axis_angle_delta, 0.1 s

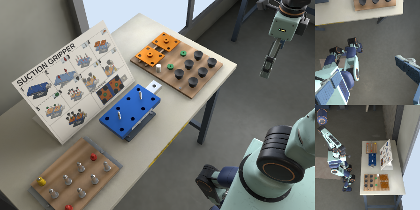R 152 -301 1148, -6 1 -100, 0 -100 -1, 138. Base. Camera 147 416 1794, 29 -50 -82, -86 -51 0

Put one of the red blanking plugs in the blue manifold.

position: 0.0 0.0 0.0; rotation: 0.55 0.83 -0.08 0.1
base: 4.5 -2.9 0.0
